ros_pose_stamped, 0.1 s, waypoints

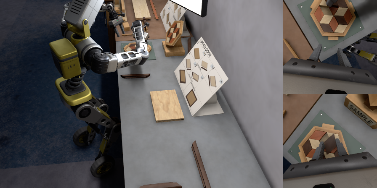R 551 102 908, 39 18 -90, 43 -90 1, 37. L 452 268 943, 15 -40 -91, -93 -36 0, 51. Base. Camera -359 -1220 1897, 41 60 -69, 83 -56 0
right_pose: {position: {x: 0.5511, y: 0.1020, z: 0.9083}, orientation: {x: -0.951, y: -0.218, z: -0.215, w: 0.045}}
right_gripper: {position: 0.0372}
left_pose: {position: {x: 0.4520, y: 0.2682, z: 0.9434}, orientation: {x: 0.805, y: -0.551, z: 0.178, w: 0.125}}
left_gripper: {position: 0.0510}
base: {forward: 0.0000, left: 0.0000, turn_left: 0.000}

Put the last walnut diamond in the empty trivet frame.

right_pose: {position: {x: 0.5518, y: 0.1253, z: 0.8973}, orientation: {x: -0.938, y: -0.266, z: -0.212, w: 0.062}}
right_gripper: {position: 0.0314}
left_pose: {position: {x: 0.4500, y: 0.2743, z: 0.9434}, orientation: {x: 0.804, y: -0.554, z: 0.177, w: 0.125}}
base: {forward: 0.0000, left: -0.0001, turn_left: 0.000}
